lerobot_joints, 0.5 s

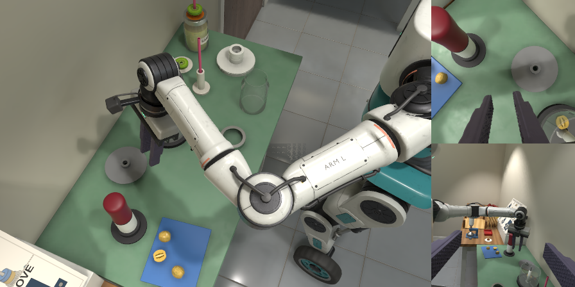R joints 49 35 1 114 -59 84 -20, 373 -110 472, 0 99 -12, 100 0 -1, 128. L joints 67 65 -59 89 -113 100 87, 497 485 139, 9 21 -97, 93 -36 1, 32. Torso joints 382. Base. Camera 125 742 897, 30 -42 -86, -82 -58 0
{"right_j1.pos": 48.9, "right_j2.pos": 35.2, "right_j3.pos": 1.2, "right_j4.pos": 113.8, "right_j5.pos": -59.1, "right_j6.pos": 84.2, "right_j7.pos": -19.9, "right_grip.pos": 100, "left_j1.pos": 67.4, "left_j2.pos": 64.8, "left_j3.pos": -58.5, "left_j4.pos": 88.7, "left_j5.pos": -113.5, "left_j6.pos": 99.7, "left_j7.pos": 87.1, "left_grip.pos": 25, "t1.pos": 382.0, "forward.pos": 0.0, "left.pos": 0.0, "turn_left.pos": 0.0}

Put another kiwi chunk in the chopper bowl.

{"right_j1.pos": 48.9, "right_j2.pos": 35.3, "right_j3.pos": 1.2, "right_j4.pos": 113.9, "right_j5.pos": -59.2, "right_j6.pos": 84.2, "right_j7.pos": -19.9, "right_grip.pos": 100, "left_j1.pos": 58.1, "left_j2.pos": 88.7, "left_j3.pos": -57.8, "left_j4.pos": 102.9, "left_j5.pos": -106.1, "left_j6.pos": 87.0, "left_j7.pos": 78.3, "left_grip.pos": 25, "t1.pos": 382.0, "forward.pos": 0.1, "left.pos": 0.0, "turn_left.pos": 0.0}
